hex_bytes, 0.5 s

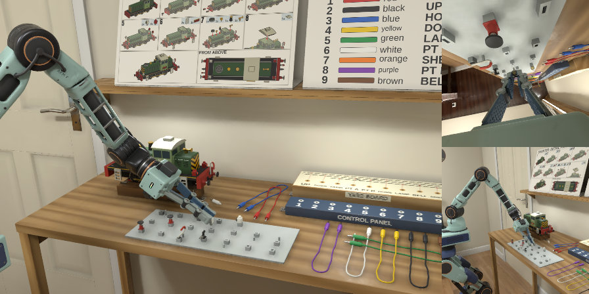R -67 520 1053, 76 57 -31, 38 1 93, 11. Base. Camera 1376, -2 31 95, 100 5 0

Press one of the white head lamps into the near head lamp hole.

8268985B7815800810FFF800800800
